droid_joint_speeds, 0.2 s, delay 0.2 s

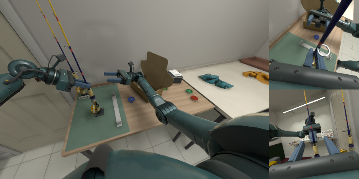R joints 48 2 -11 49 -61 92 -84, 552 -10 244, -19 93 32, 98 19 2, 60. L joints 66 45 -55 99 -81 65 -30, 520 95 234, 21 -73 -65, -96 -27 0, 10. Torso joints 383. Base. Head -17 41. Camera 109 -25 519, 72 -22 -66, -30 -95 0

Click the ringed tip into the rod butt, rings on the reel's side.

[0.00, 0.00, 0.00, 0.01, 0.00, 0.00, 0.00, 0.45, 0.07, -0.03, -0.21, 0.60, -1.52, 0.21, 2.15, 1.00, 0.000, 0.000, 0.000, 0.00, 0.00, 0.00]
